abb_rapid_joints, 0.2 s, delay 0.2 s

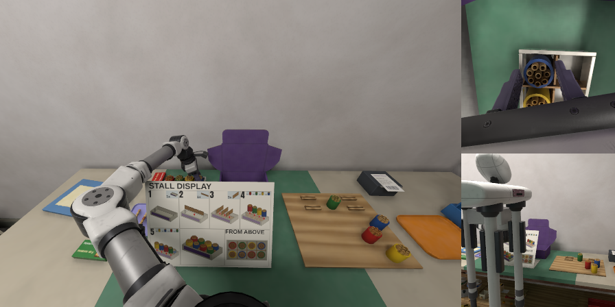R joints -58 95 99 74 70 75 -119, 831 166 917, 7 -25 -97, -96 -27 0, 48. Torso joints 673. Base. Camera 258 0 1481, 81 0 -58, 0 -100 0
MoveAbsJ [-57.5,94.6,99.3,74.1,69.8,75.1,-118.6], vmax, fine, tool0;
g_MoveTo 48.0;
Set_torso [672.9];
Set_base [0.0,0.0,0.0];

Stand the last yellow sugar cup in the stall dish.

MoveAbsJ [-57.6,101.3,96.7,73.2,66.8,81.8,-119.3], vmax, fine, tool0;
Set_base [-0.1,0.3,0.0];
